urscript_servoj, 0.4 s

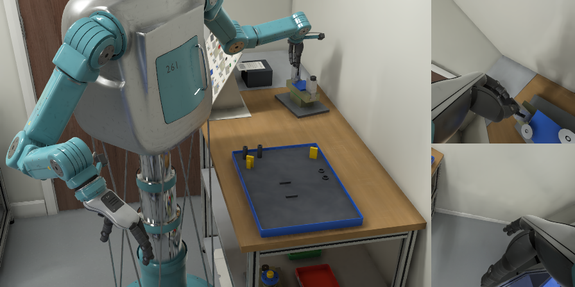R joints -22 29 46 124 53 -83 -15, 287 -482 1093, 0 0 -100, 100 0 0, 96, tips 15 -12 123, 21 106 124, 4 106 125. L joints -7 41 52 67 -5 -83 71, 120 782 1007, 0 0 -100, 57 -82 0, 16, tips 25 -30 124, 24 -66 126, 5 -56 123. Torso joints 513. Base. Camera 910 -1150 1888, -44 73 -52, 86 51 -1
servoj([-0.3881, 0.5044, 0.8017, 2.1577, 0.9221, -1.4493, -0.2612]) # right
rq_move(0) # right
set_thumb([0.015, -0.012, 0.123]) # right
set_index([0.021, 0.106, 0.124]) # right
set_middle([0.004, 0.106, 0.125]) # right
servoj([-0.1151, 0.7074, 0.9102, 1.1722, -0.0810, -1.4573, 1.2420]) # left
rq_move(213) # left
set_thumb([0.025, -0.030, 0.124]) # left
set_index([0.024, -0.066, 0.126]) # left
set_middle([0.005, -0.056, 0.123]) # left
set_torso([0.513])
set_base([0.000, 0.000, 0.0000])

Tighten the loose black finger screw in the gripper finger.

servoj([0.1980, 0.8262, 0.8196, 0.7892, -0.2675, -1.6015, 1.6262]) # left
rq_move(180) # left
set_thumb([0.016, -0.026, 0.124]) # left
set_index([0.024, -0.068, 0.125]) # left
set_middle([0.006, -0.070, 0.125]) # left
set_base([0.000, 0.000, 0.0001])
